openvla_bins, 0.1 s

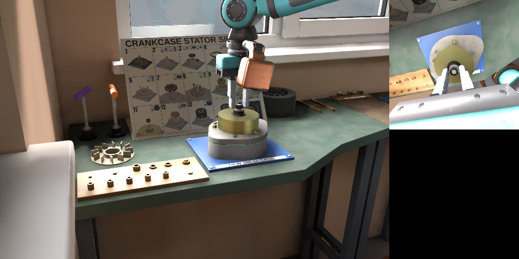R 112 -68 901, 1 93 36, 96 -11 26, 26. Base. Camera 396, -1 -93 -36

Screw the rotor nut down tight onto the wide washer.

128 128 128 128 128 128 0 128 128 128
